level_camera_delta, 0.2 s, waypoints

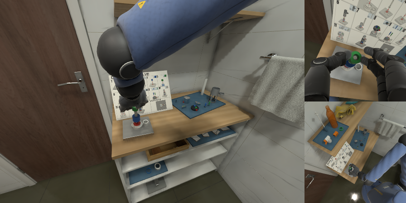R -95 289 448, -13 71 69, 87 -25 42, 27, tips 0 -21 176, 15 31 178, -15 24 180. Base. Head 16 31. Camera 461, 0 51 86, 100 0 0

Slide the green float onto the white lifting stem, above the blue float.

R499506500500500500485t500514495i500500500m500478492 B500500500
